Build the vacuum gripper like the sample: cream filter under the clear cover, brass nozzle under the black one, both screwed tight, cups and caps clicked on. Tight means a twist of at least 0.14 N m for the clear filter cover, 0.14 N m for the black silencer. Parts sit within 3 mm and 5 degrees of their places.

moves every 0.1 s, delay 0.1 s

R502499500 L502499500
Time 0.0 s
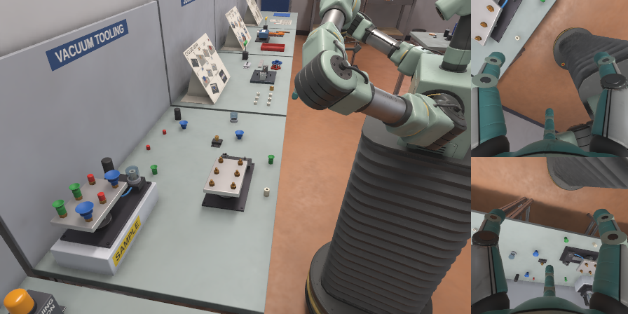C535 R586597515500600500454500411142t500418647i571541647m429541647e618558574 L566584455500600500546500589142t500582647i571459647m429459647e547550393

B501500504
B505499514
L501499500 B510499528
B515499542
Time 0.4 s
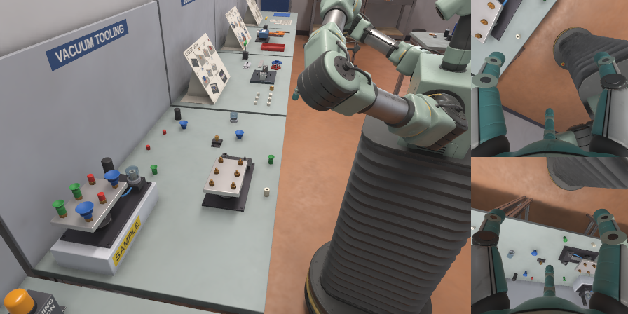C535 R584597514500600500456500410142t500418647i571541647m429541647e616559574 L566584453500600500544500590142t500582647i571459647m429459647e548550391

B519499554
B523498563
B526498570
B527499574
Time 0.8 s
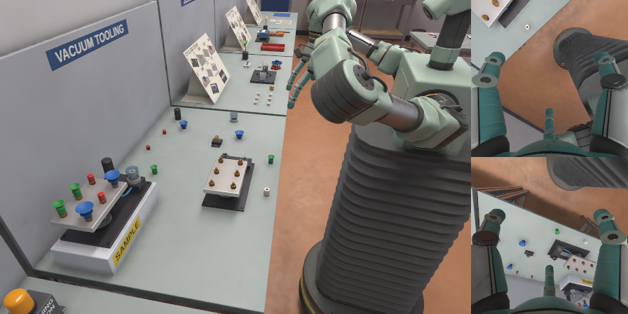C535 R565597503500600500474500403142t500418647i571541647m429541647e584559567 L559585440500600500525500597142t500582647i571459647m429459647e554550375

B527499576
B526499574
R502498499 B525499570
B522499562
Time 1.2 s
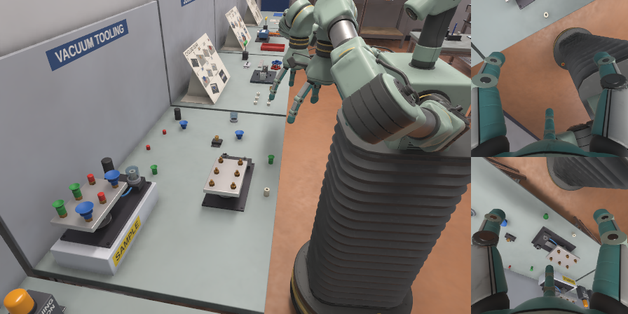C535 R549597488500600500494500400142t500418647i571541647m429541647e559559556 L556585425500600500506500600142t500582647i571459647m429459647e562550362

B519498553
B514499541
B510499527
B505500512
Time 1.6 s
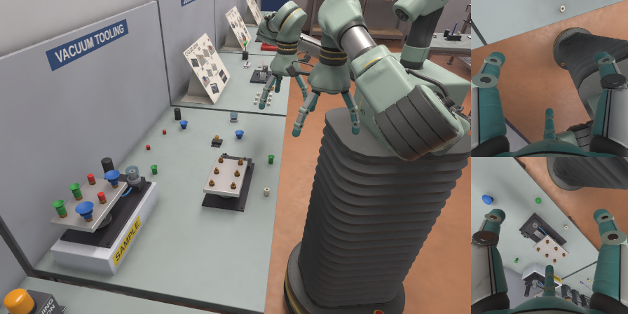C535 R539597474500600500509500400142t500418647i571541647m429541647e536558541 L555585413500600500491500600142t500582647i571459647m429459647e573550350

hold
hold
hold
hold
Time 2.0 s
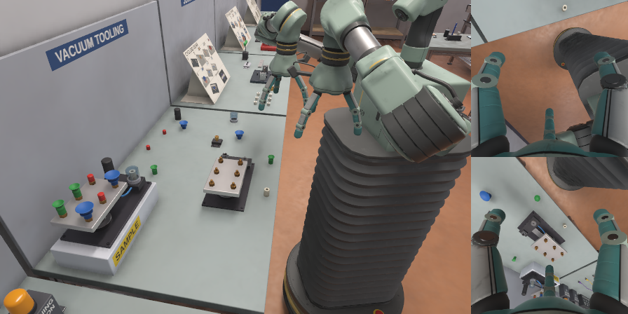C535 R539597474500600500509500400142t500418647i571541647m429541647e535558540 L556584413500600500491500600142t500582647i571459647m429459647e573550350

hold
hold
hold
hold
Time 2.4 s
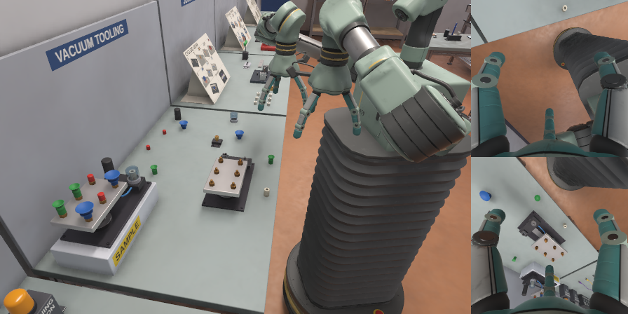C535 R539597474500600500509500400142t500418647i571541647m429541647e535558540 L555585413500600500491500600142t500582647i571459647m429459647e573550350

R501499499500497500500t500502500i498499500m502499500 L504499498
R500501496500493500500t500511500i491495500m509495500 L505499495
R498506493500490500500t500512500i490494500m510494500 L508499489
R498511490500489500500t500510499i491495499m509495499 L510499485
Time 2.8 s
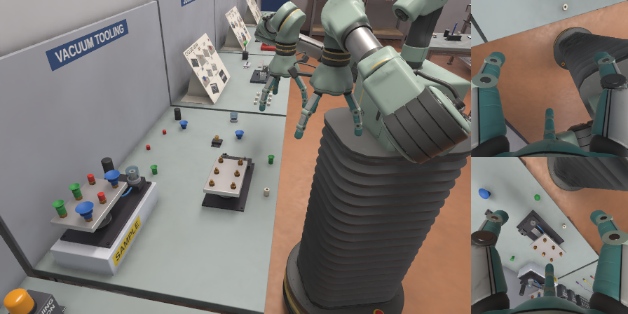C535 R539597473500600500514500401133t500425647i565537647m435537647e535558540 L556585412500600500491500600142t500582647i571459647m429459647e574550349

R497517488500489500500t500507499i491495499m509495499 L513499480
R497522487500490500500t500505500i490494500m510494500 L515499477
R496526486500490500500t500505500i489494500m511494500 L517499474
R496529485499489500500t500506500i489494500m511494500 L519498472
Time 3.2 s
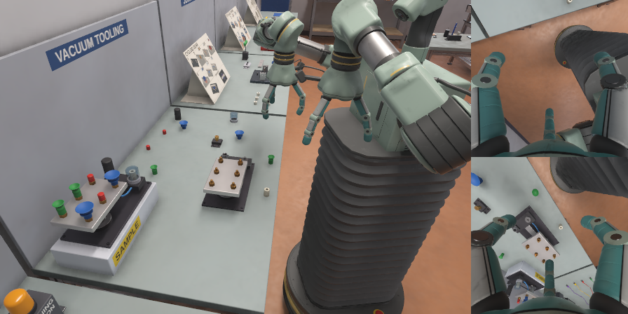C535 R537603469501600500526500403108t500435646i553530647m447530647e533561537 L560585405500600500491500600142t500582647i571459647m429459647e579551344

R496530484499489501500t500508500i490494500m510494500 L520499471
R496530484500489501500t500508500i490494500m510494500 L519498471
R496530484500490500500t500509500i490494500m510494500 L519499471
R495530485500490500500t500509500i490494500m510494500 L518499473
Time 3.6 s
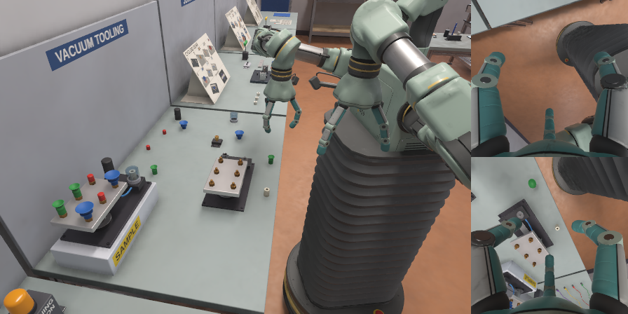C535 R535615463500600500539500408080t500446646i539522647m461522647e531568531 L566585393500600500491500600142t500582647i571459647m429459647e592554335

R495531485499490500500t500509500i490494500m510494500 L517499475
R495531485499489501500t500512500i490494500m510494500 L516498477
R496531485499489501500t500512500i496497500m504497500 L514498480
R496530485500489500500t500512500i496498500m504498500 L513498483
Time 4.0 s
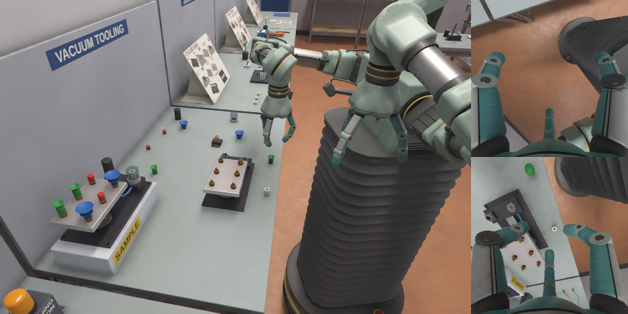C535 R533626457500600500550500413054t500460647i528516647m472516647e529575527 L572584385500600501491500600142t500582647i571459647m429459647e602556330

R496530484500489500500t500505500i499499500m501499500 L511499486
R495530484500489500500t500506498i488493496m512493496 L509499488
R495530485500490500500t500503500i499499500m501499500 L507499491
R496529485499490501500t500504501i501501501m499501501 L505499494
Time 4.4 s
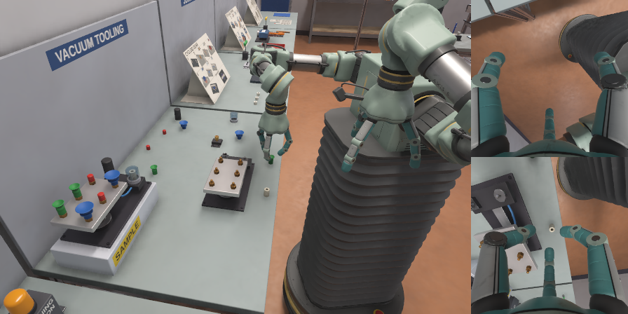C535 R532635452500600500559500419039t500467646i522512645m478512645e528579523 L574585380500600500491500600142t500582647i571459647m429459647e606558328

R496528487499490501500t500501501i503502501m497502501 L504499497
R497526488499489500500t500502500i502501500m498501500
R497524489500489500500t500501500i501501500m499501500
R497522490500489500500
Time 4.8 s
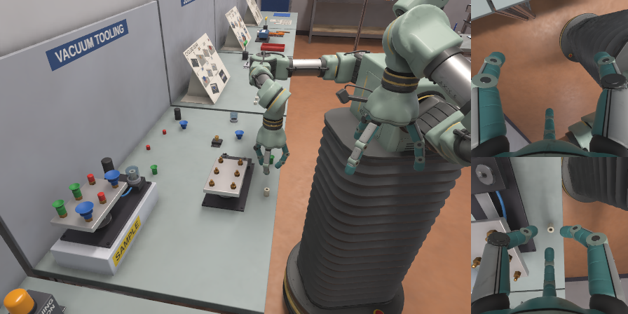C535 R530644447500600500568500427042t500470647i525514646m475514646e528585518 L575585379500600500491500600142t500582647i571459647m429459647e609558327

R498519491500490501500
R498517493500490501500
R499515494499490500500
R499513496500489500500 L501498502
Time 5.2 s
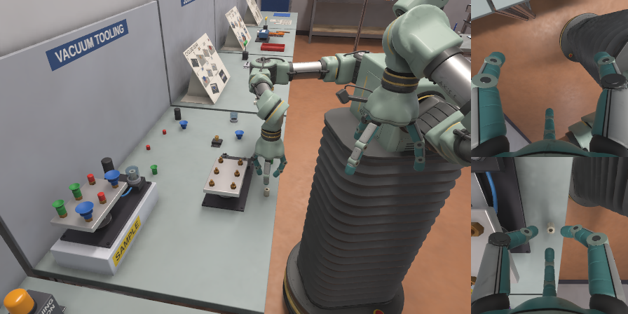C535 R529651444500600500577500436043t500470647i525515646m475515646e528589515 L575585379500600500491500600142t500582647i571459647m429459647e609558327

R500512497500490500500
R500510498500491500500
R500509498499494500500
R500507499499496500500
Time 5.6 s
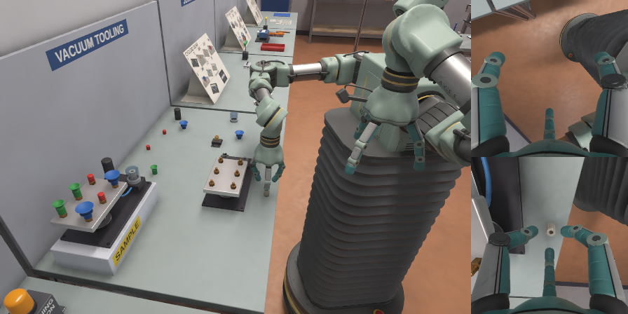C535 R529656443500600500583500445043t500470647i525515646m475515646e528591513 L575585379500600500491500600142t500582647i571459647m429459647e609558327

hold
hold
R501499501500499501500
hold
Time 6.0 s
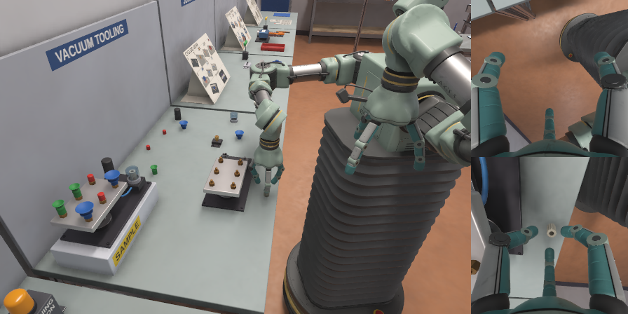C535 R528657442500600500585500447043t500470647i525515646m475515646e528592513 L575585379500600500491500600142t500582647i571459647m429459647e609558327

hold
R501499501500500500500
hold
L502498502
hold
L502497503
hold
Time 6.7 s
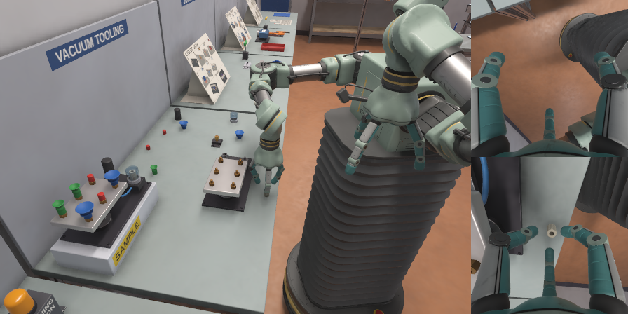C535 R528657442500600500585500447043t500470647i525515646m475515646e528592513 L575584379500600500491500600142t500582647i571459647m429459647e609558327

hold
hold
R504507500
R506516499
R506521499
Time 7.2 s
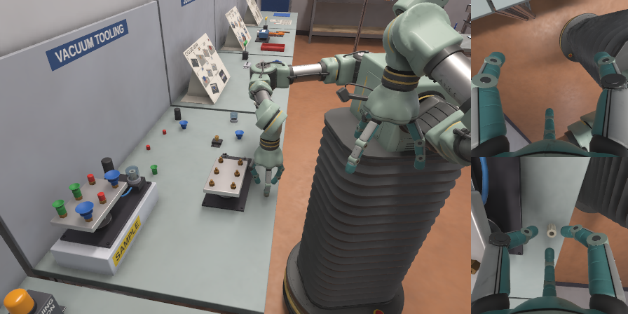C535 R528658442500600500585500447043t500470647i525515646m475515646e528592512 L575584379500600500491500600142t500582647i571459647m429459647e608558327

R503520500
R501513501
R501507501
hold
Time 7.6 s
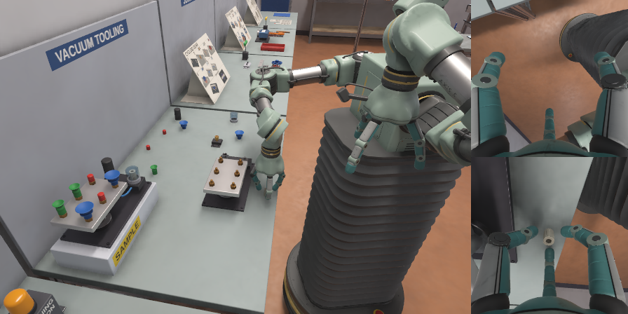C535 R530665442500600500585500447043t500470647i525515646m475515646e529597512 L575584379500600500491500600142t500582647i571459647m429459647e608558327

hold
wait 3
R501498502
R502497502
hold
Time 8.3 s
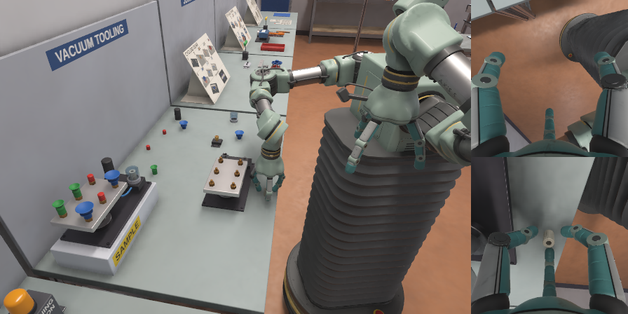C535 R530665442500600500585500447043t500470647i525515646m475515646e529598512 L575584379500600500491500600142t500582647i571459647m429459647e608558327

hold
hold
Rt500504500i497498500m503498500
Rt500512500i490494500m510494500
Rt500512500
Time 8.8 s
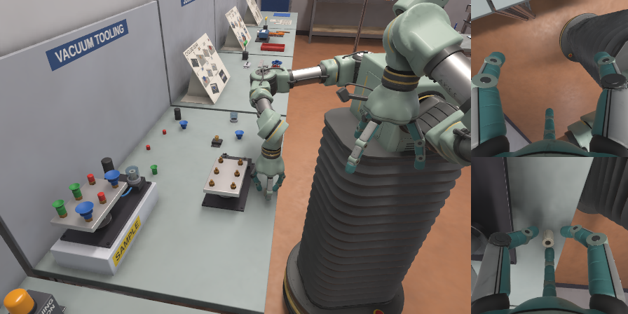C535 R530665442500600500585500447039t500473647i524514646m476514646e529597512 L575584379500600500491500600142t500582647i571459647m429459647e608558327

Rt500512500i490494500m510494500
Rt500503499i497498499m503498499
Rt500507497i492495496m508495496
Rt500503499i497498499m503498499
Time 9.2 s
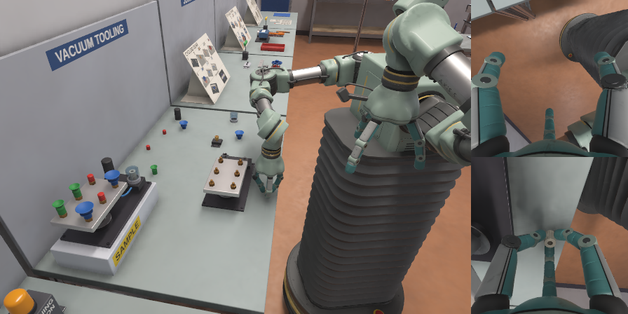C535 R530665442500600500585500447016t500485646i514508646m486508646e529597512 L575584379500600500491500600142t500582647i571459647m429459647e608558327

Rt500508497i492495496m508495496
Rt500512495i486492493m514492493
Rt500513494i484491491m516491491
R501497501500499500500
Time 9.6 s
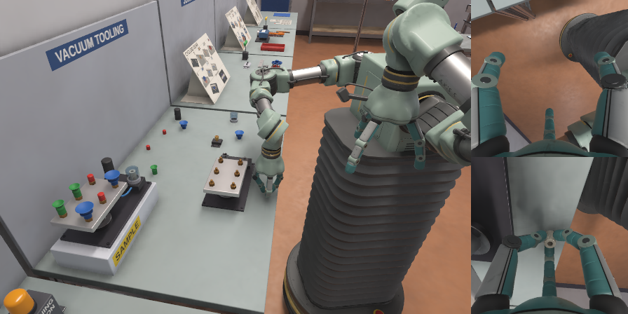C535 R530665442500600500585500447013t500487646i513508646m487507646e529597512 L575584379500600500491500600142t500582647i571459647m429459647e608558327

R501488501500494500500
R501476501500489500500
R500459502500485500500
R499445505500484500500
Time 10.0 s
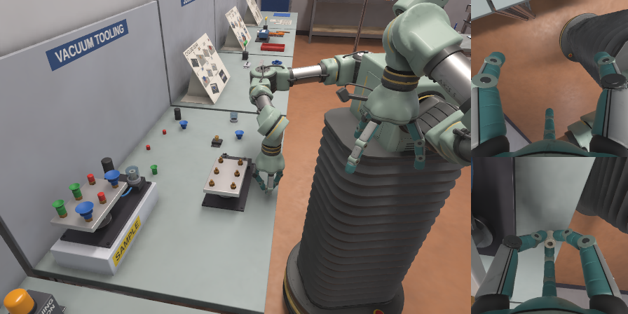C535 R530661442500600500589500454013t500487646i513508646m487507646e529595512 L575584379500600500491500600142t500582647i571459647m429459647e608558327

R495437514500483500500
R490438525500483500500
R482451540500482500500
R477465551500482500500 L501499502
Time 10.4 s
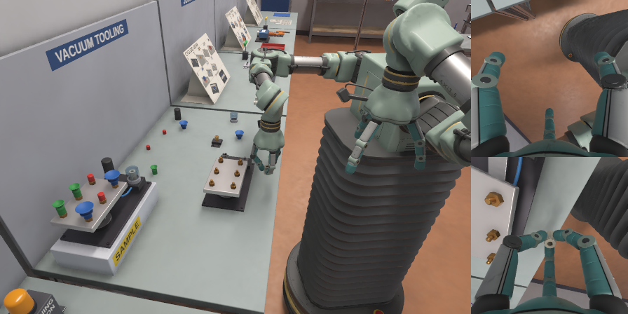C535 R527641447500600500596500472013t500487646i513508646m487507646e528581516 L575584379500600500491500600142t500582647i571459647m429459647e608558327

R474480556500483499500
R475490554500483499500
R478497547500483500500
R481502540500482500500
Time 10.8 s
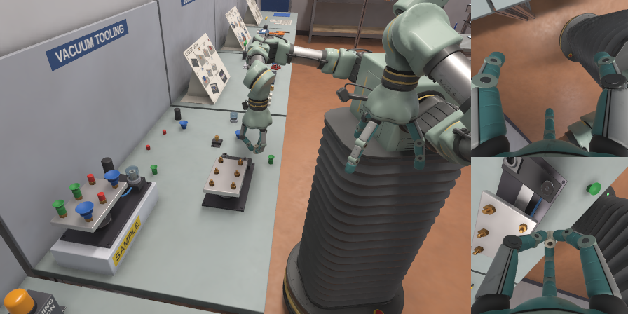C535 R519635464500600500600500492013t500487646i513508646m487507646e530573532 L575584379500600500491500600142t500582647i571459647m429459647e608558327

R485506533500482500500
R488509527501483500500
R491512521500485501500
R494515516500487501500
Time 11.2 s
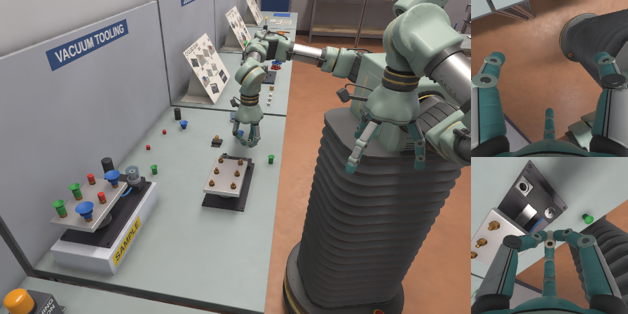C535 R514637474500600500599500512013t500487646i513508646m487507646e532572542 L575584379500600500491500600142t500582647i571459647m429459647e609558327

R496516511500490500500
R498516506500492500500
R500511503
R501506502
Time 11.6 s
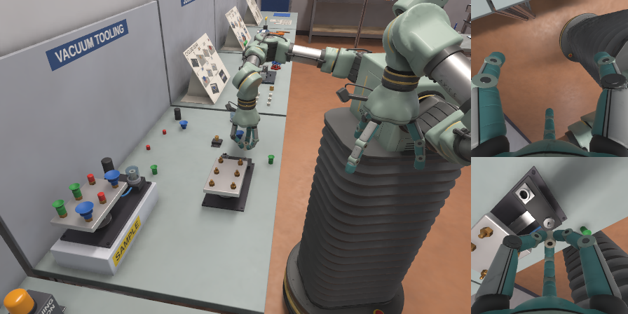C535 R512643478500600500597500523013t500487646i513508646m487507646e532575545 L575584379500600500491500600142t500582647i571459647m429459647e609558327

hold
hold
hold
R500504501
R498509501500499500500
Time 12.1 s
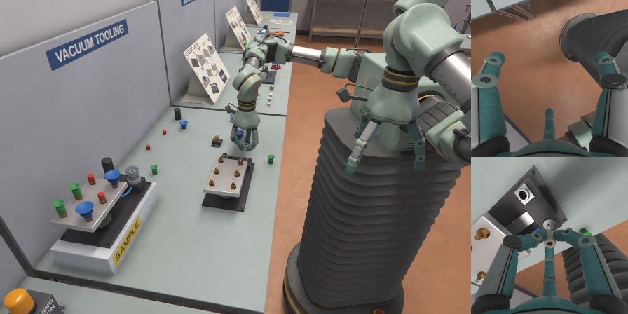C535 R512644478500600500597500524013t500487646i513508646m487507646e532576545 L575584379500600500491500600142t500582647i571459647m429459647e609558327

R498515501500494500500
R499516501500488500500
R501513501500484500500
R501509501500482500500
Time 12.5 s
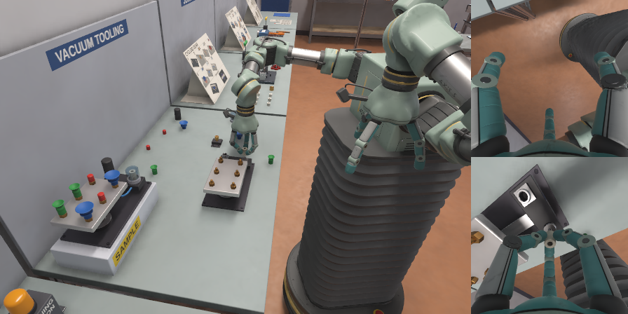C535 R511649478500600500594500534013t500487646i513508646m487507646e532579544 L575584379500600500491500600142t500582647i571459647m429459647e609558327

R502505501500482500500i486491492m516493492
R501504500499482500500
R501504500499482501500
R501504501500483500500
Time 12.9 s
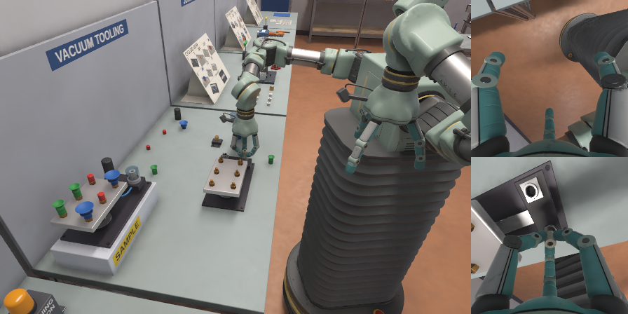C535 R511651478500600500585500553013t500487646i513508646m487508646e532579544 L575584379500600500491500600142t500582647i571459647m429459647e609558327

R501503502500488500500
hold
hold
Rm515491491
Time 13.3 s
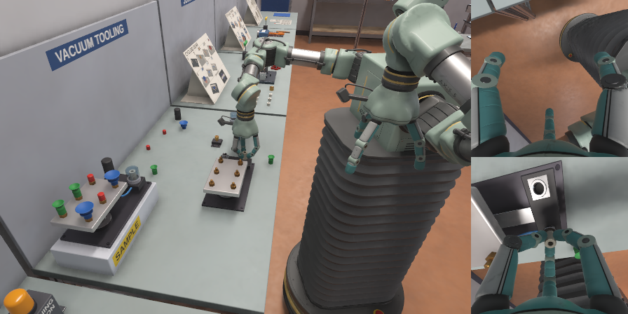C535 R511652478500600500579500562013t500487646i513508646m487508646e532579544 L575584379500600500491500600142t500582647i571459647m429459647e609558327

hold
hold
R501500501500492501500
R501502501500486501500
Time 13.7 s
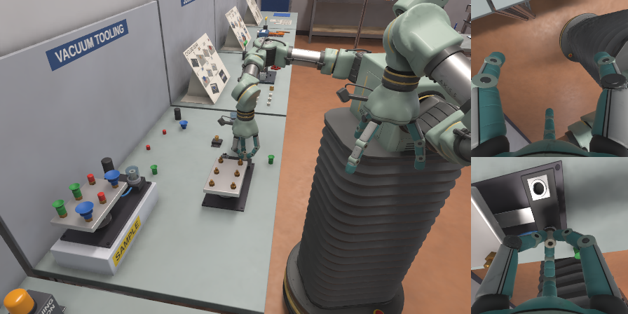C535 R511652478500600500578500563013t500487646i513508646m487508646e532579544 L575584379500600500491500600142t500582647i571459647m429459647e609558327

R501503501500486500500
R501504501500491500500
hold
hold
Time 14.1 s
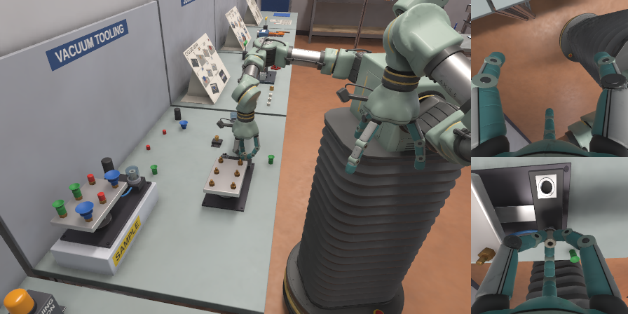C535 R511653478500600500569500572013t500487646i513508646m487508646e532579544 L575584379500600500491500600142t500582647i571459647m429459647e609558327

hold
Rt500509496i489493494m512494494
R500499502t500503498i496498498m504498498
Rt500499500i501500500m499500500
R501497502t500498500i502501500m498501500
R501489501500495500500t500497500i503501500m498502500
R501479504500489500500t500496500i504502500m497502500
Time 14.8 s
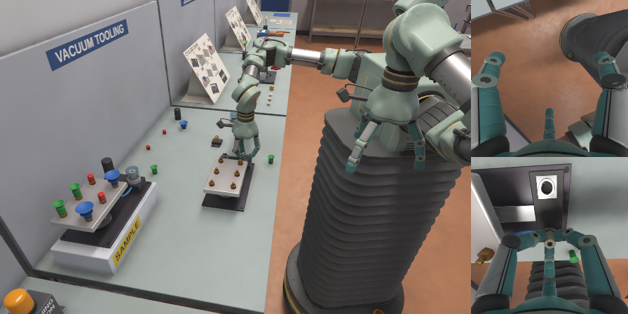C535 R511653478500600500568500573018t500484646i515509646m484509646e532578544 L575584379500600500491500600142t500582647i571459647m429459647e609558327

R499472519500485500500t500487500i510506500m490506500
R498472537500483500500t500480500i517510500m483509500
R496480556500483500500t500483500m486508500
R495490566500483500500
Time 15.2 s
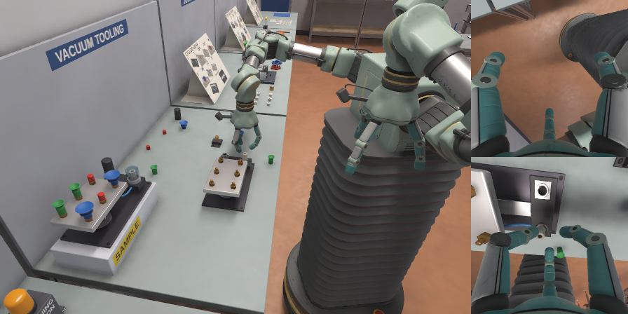C535 R510645485500600500556500583047t500468646i527516646m473516646e534573548 L575584379500600500491500600142t500582647i571459647m429459647e609558327

R494499572500483500500
R493503573500483500500
R493504573500482500500
R493504572500482500500
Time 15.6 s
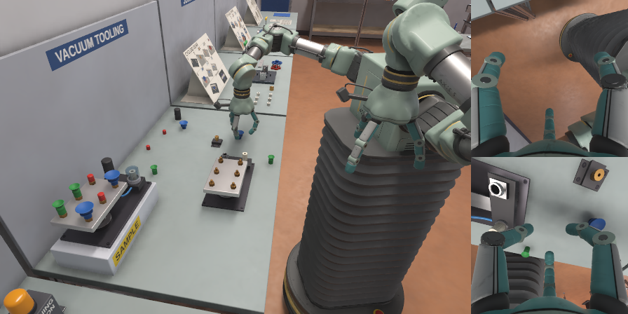C535 R508645511500600500536500593060t500462646i533519646m467519646e544571570 L575584379500600500491500600142t500582647i571459647m429459647e609558327

R494504572500483500500
R494505573500483500500
R494505573500483500500
R493505573501482500500
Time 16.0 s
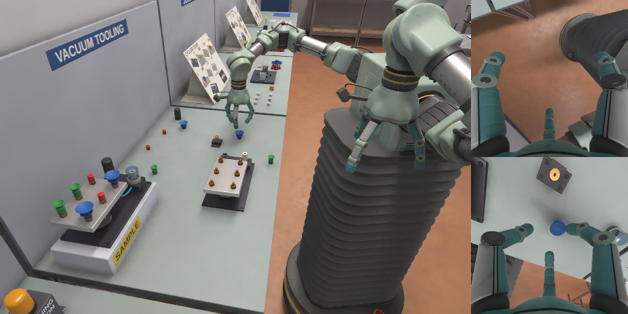C535 R505646532500600499519501598060t500462646i533519646m467519646e552572580 L575584379500600500491500600142t500582647i571459647m429459647e609558327

R494504570501482500500
R494504566501483500500
R495504558500483500500
R496504551500483500500
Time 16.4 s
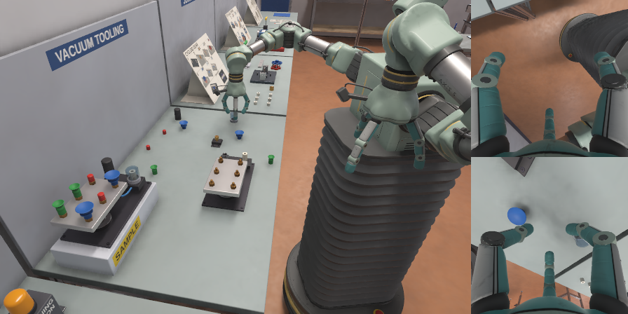C535 R503648557500600499497501600060t500462646i533519646m467519646e563574591 L575584380500600500491500600142t500582647i571459647m429459647e609558327

R497504541500482501500
R498505534501483501500
R499505526501484501500
R499506520501486500500
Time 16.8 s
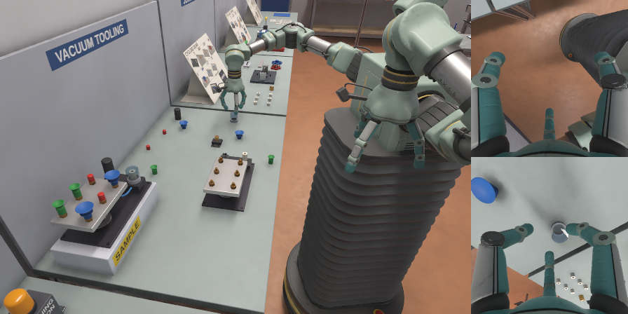C535 R502650569500600499480501598060t500462646i533519646m467519646e566575593 L575584380500600500491500600142t500582647i571459647m429459647e609558327

R499507514500489500500
R500507509500492500500
R500505505
R501502502
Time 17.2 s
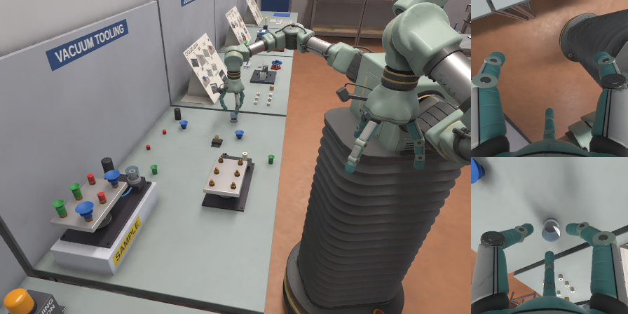C535 R501653574500600500467500595060t500462646i533519646m467519646e567577594 L575584380500600500491500600142t500582647i571459647m429459647e609558327

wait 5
R501499499
hold
hold
R502504501
R503510503
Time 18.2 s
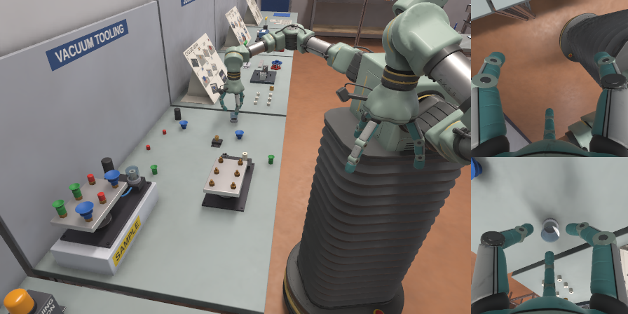C535 R501654574500600500467500594060t500462646i533519646m467519646e567577594 L575584380500600500491500600142t500582647i571459647m429459647e609558327

R503518504
R502522503
R501521501
R501516500
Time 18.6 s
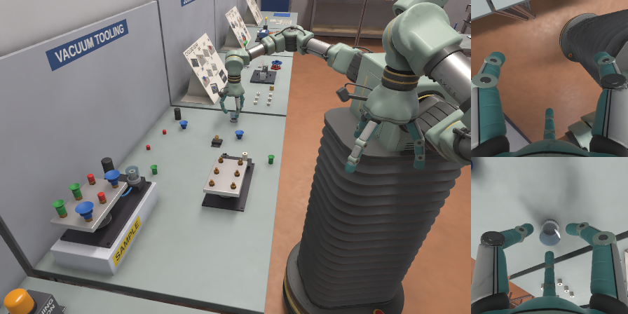C535 R502660575500600500467500594060t500462646i533519646m467519646e566580594 L575584380500600500491500600142t500582647i571459647m429459647e609558327

R501509499
hold
hold
hold
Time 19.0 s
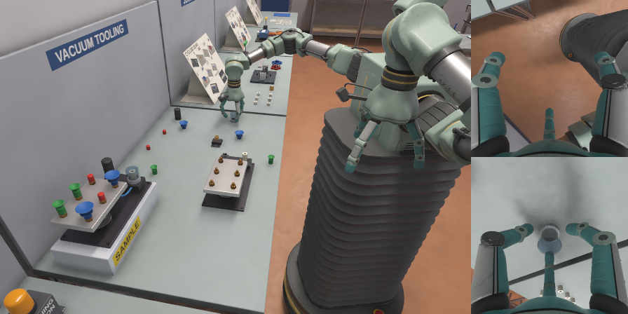C535 R502663575500600500467500594060t500462646i533519646m467519646e566581594 L575584380500600500491500600142t500582647i571459647m429459647e609558327

hold
Rt500508500i494496500m507496500
Rt500512500i491495500m510494500
Rt500512500i491495500m510494500
Ri491495500m509495500
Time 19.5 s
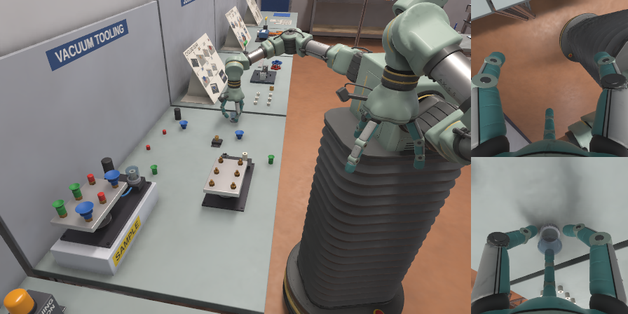C535 R502663574500600500467500594044t500471646i527516646m474515646e566581594 L575584380500600500491500600142t500582647i571459647m429459647e609558327

Rt500505500i495497500m504498500
Rt500504500m501499500
Rt500504498i496498498m506497497
Rt500509496i489494495m512493494
Rt500512494i484491492m517490491
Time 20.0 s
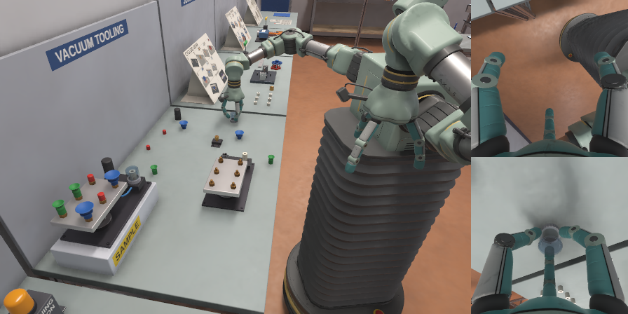C535 R502663574500600500467500594033t500477646i522513646m479512646e566581594 L575584380500600500491500600142t500582647i571459647m429459647e609558327

Rm516491493
R501494498501497500500m515491493
R502485495501492500500
R503476482500487500500
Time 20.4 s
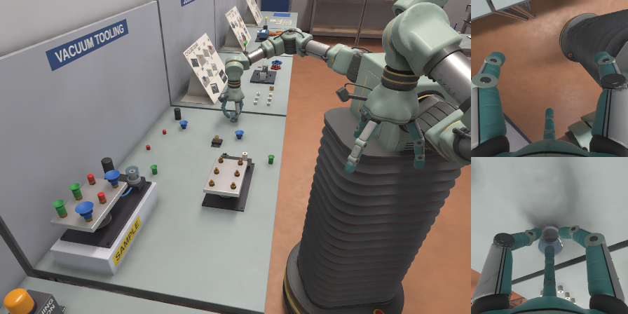C535 R502663574500600500466500594031t500478646i522512646m480512646e566581594 L575584380500600500491500600142t500582647i571459647m429459647e609558327

R505471465500485500500
R507473449500484500500
R508476437500484500500
R508481432500483500500
